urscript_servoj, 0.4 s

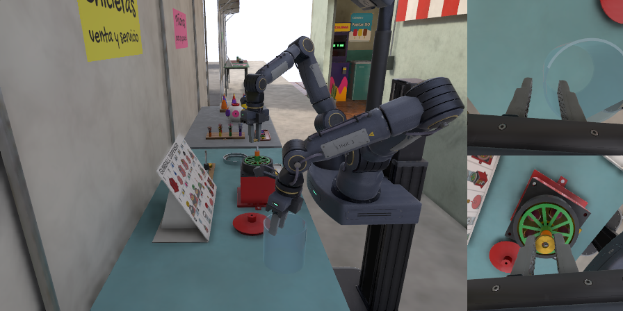R joints -9 22 23 104 -28 69 100, 398 -89 261, 1 -1 -100, -83 -55 0, 23. L joints -87 -32 -103 114 -50 54 -29, 369 391 153, 17 -13 -98, -58 -81 1, 33. Torso joints 502. Base. Camera 484 1148 641, 0 -94 -34, -100 1 -2
servoj([-0.1495, 0.3854, 0.4032, 1.8119, -0.4900, 1.2052, 1.7526]) # right
rq_move(201) # right
servoj([-1.5259, -0.5530, -1.7954, 1.9867, -0.8795, 0.9466, -0.5109]) # left
rq_move(179) # left
set_torso([0.502])
set_base([0.000, 0.000, 0.0000])

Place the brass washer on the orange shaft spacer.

servoj([-0.1757, 0.4130, 0.4023, 1.8552, -0.4988, 1.1512, 1.7994]) # right
rq_move(255) # right
servoj([-1.5247, -0.5528, -1.7946, 1.9871, -0.8791, 0.9463, -0.5115]) # left
set_base([0.000, 0.000, 0.0006])
